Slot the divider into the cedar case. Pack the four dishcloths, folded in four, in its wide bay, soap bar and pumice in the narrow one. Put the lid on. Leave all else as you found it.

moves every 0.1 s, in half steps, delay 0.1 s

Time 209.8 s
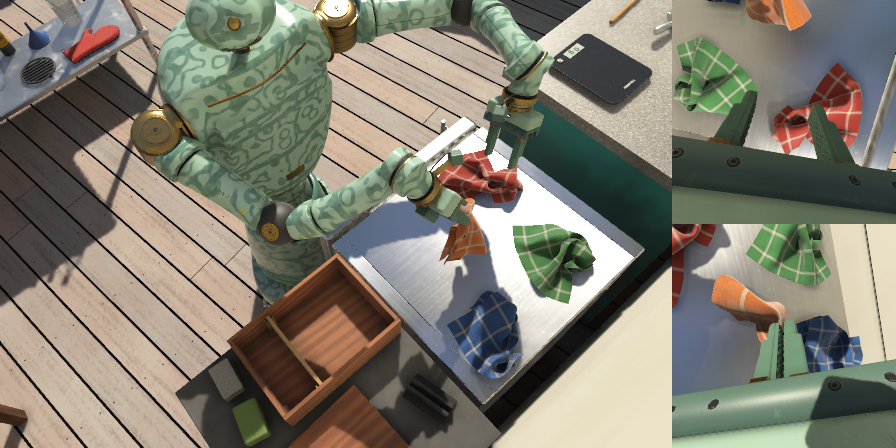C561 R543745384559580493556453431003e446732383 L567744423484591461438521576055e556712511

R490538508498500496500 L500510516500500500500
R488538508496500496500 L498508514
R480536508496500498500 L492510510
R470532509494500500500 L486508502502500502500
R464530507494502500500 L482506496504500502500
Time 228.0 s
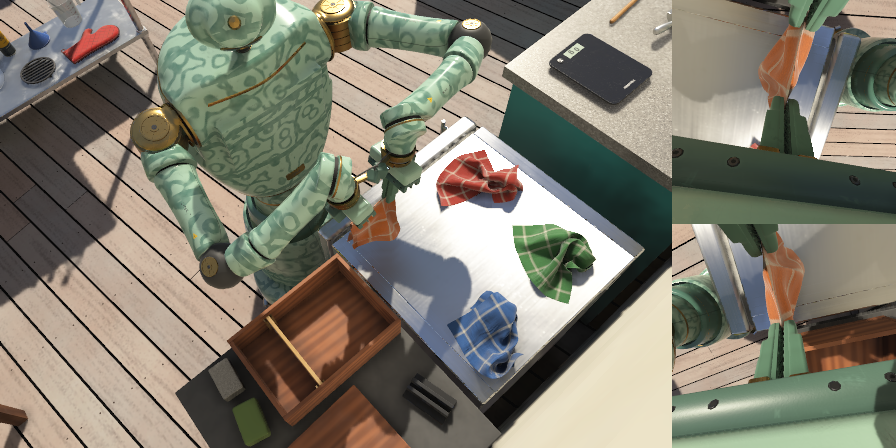C561 R486746389518598512563498422003e419728357 L502747403485598485437502577003e551703471

R490494502 L490494502502500502500
hold
hold
hold
hold
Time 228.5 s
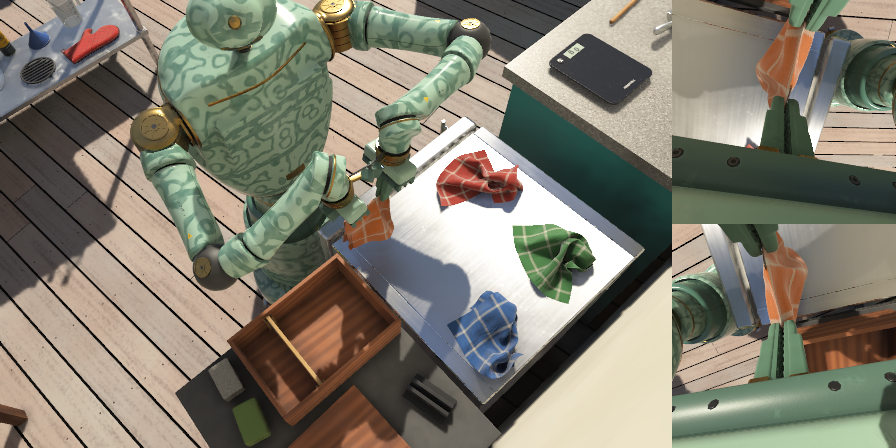C561 R484745389516598513563500422003e417725356 L500745403483598486437500578003e550701469

hold
hold
hold
hold
hold
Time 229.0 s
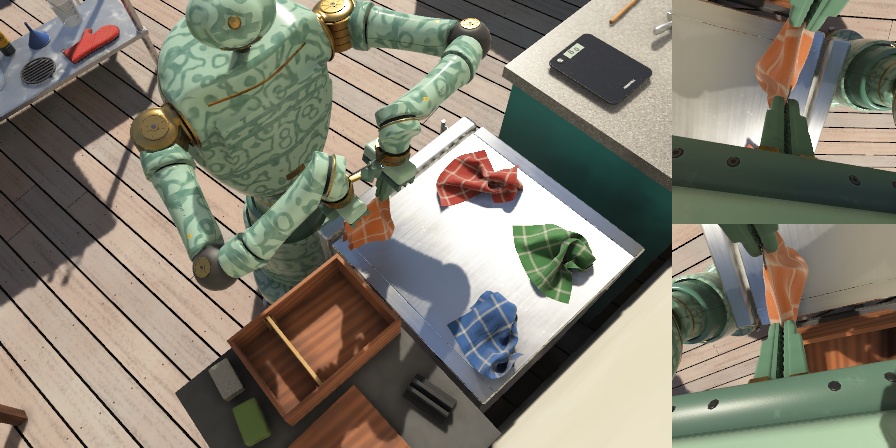C561 R484745389516598513563500422003e417725356 L500745403483598486437500578003e550701469

hold
L500498500
hold
hold
hold
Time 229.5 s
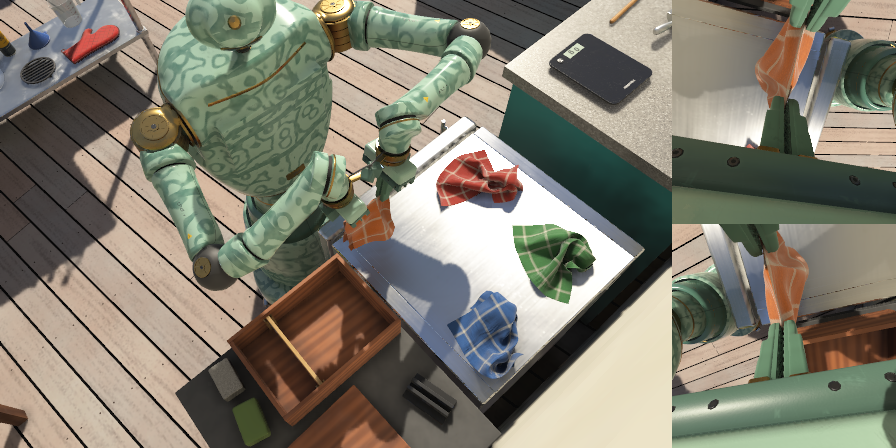C561 R484745389516598513563500422003e417725356 L500745403483598486437500578003e550701469

hold
hold
hold
R476496490e480506492 L476494492
R452492483502500500500 L454490485
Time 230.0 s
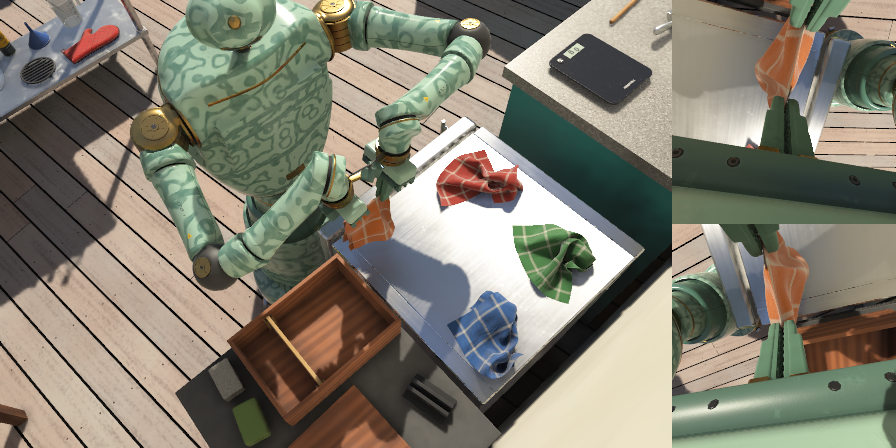C561 R483745389516598513563500422003e417725356 L500745403483598486437500577003e550701469

R440492481 L442488483
R440492483 L442490485
R444492485 L444490487
R444492483e438480479 L446492485
R448498477 L450498479
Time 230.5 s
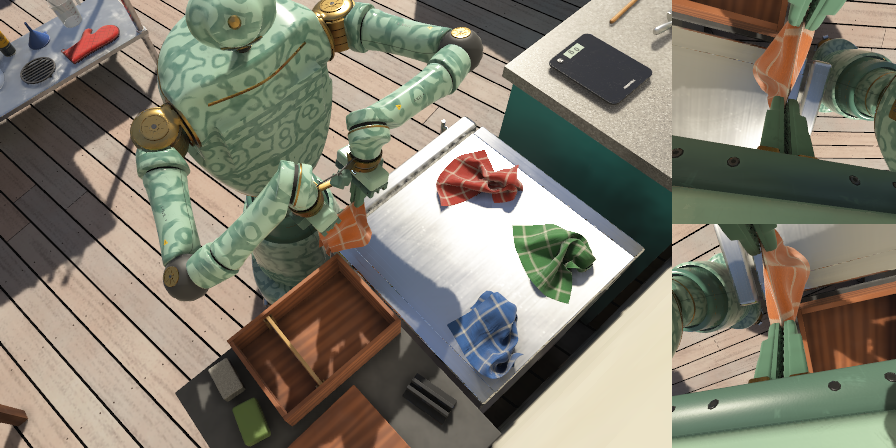C561 R468743384517598514563500422003e403724350 L485742398484598486437500577003e543697458

R453502471 L454502475
R457506469 L457504471
R457506469 L459504471
R455506471 L459506471
R455506471 L459506473
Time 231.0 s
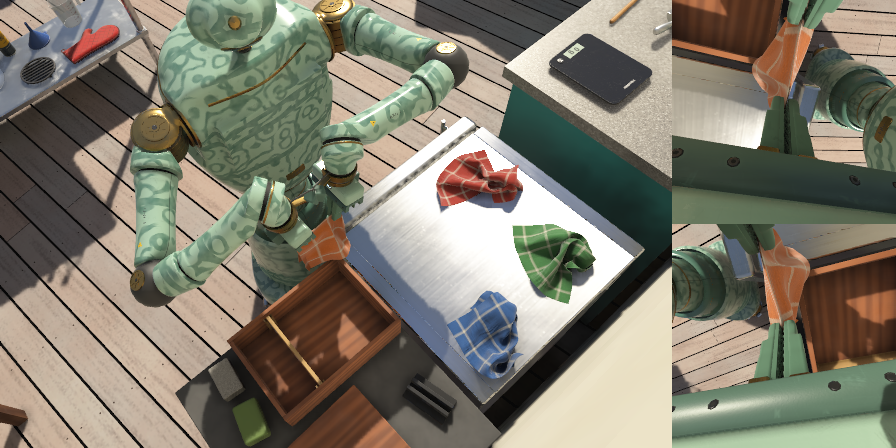C561 R456744376517598514563500422003e388723348 L473743390483598487437500578003e535696448

R455504469e446510503 L457504473
R457506467 L459506469
R461516461 L463514463
R467524455 L469524459
R469528453 L471528455
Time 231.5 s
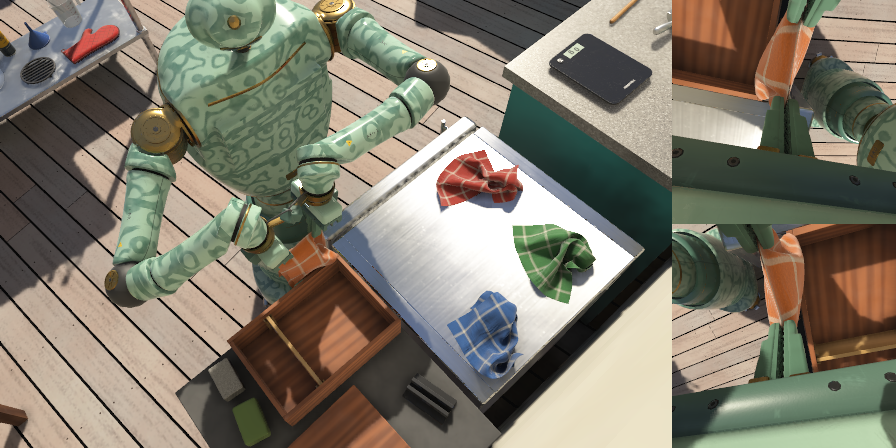C561 R445747367517598514563501422003e374726349 L462746381483598487437500578003e525697438

R473528455 L475530454
R493530458498500500500e490530510 L495532458
R517534462 L519532462
R531536465 L531534465
R529532467 L531532467
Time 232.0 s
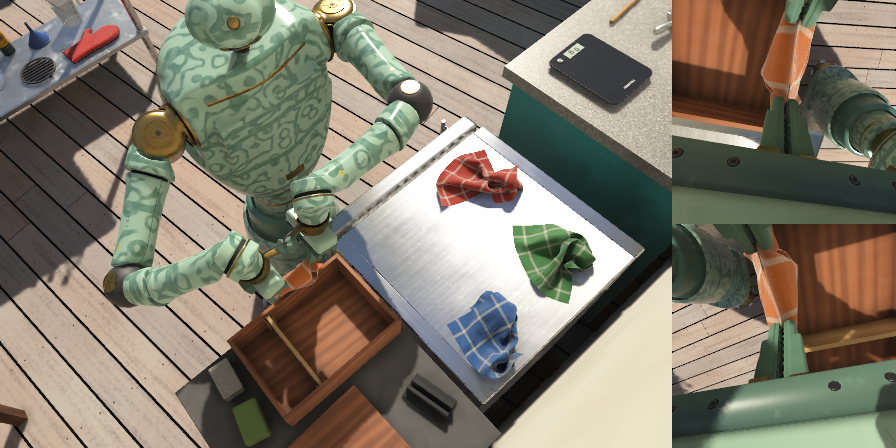C561 R444755356517598514563501422003e369733352 L460755370483598487437500578003e516704432

R516518480 L520520480
hold
hold
hold
hold
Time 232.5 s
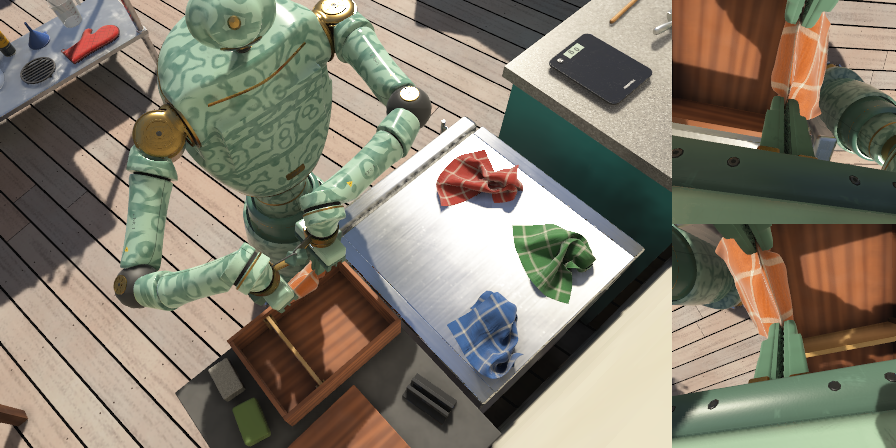C561 R446759352517598514563500422003e373736352 L463758366483598486437500578003e515707431

hold
R508512494 L510512494
R516522486 L518524484
R520528480 L520530478
R518528478 L520530478
